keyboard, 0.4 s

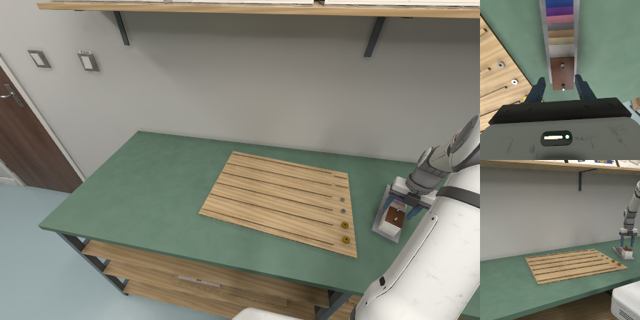R 545 598 431, 0 100 1, 80 0 -60, 59. Base. Camera 698, 0 65 76, 100 0 0

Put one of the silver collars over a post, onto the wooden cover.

> a73 f11 w33 q14 x26
